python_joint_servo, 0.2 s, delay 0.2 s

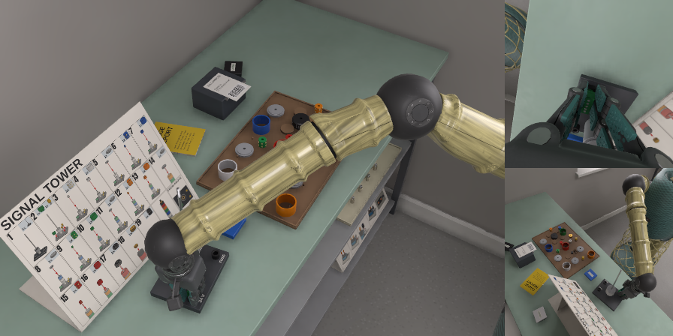R joints 121 -19 48 63 -42 -74 139, 759 305 60, 3 -19 -98, 98 20 0, 15. Torso joints 518. Base. Camera 307 757 1122, 37 -57 -74, -84 -54 0
arm.servo_j([2.116, -0.338, 0.835, 1.104, -0.735, -1.296, 2.424])
arm.gripper.move(0.015)
torso.move(0.518)
base.move(0.000, 0.000, 0.000)

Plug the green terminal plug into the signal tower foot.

arm.servo_j([2.102, -0.344, 0.820, 1.110, -0.737, -1.273, 2.426])
arm.gripper.move(0.007)
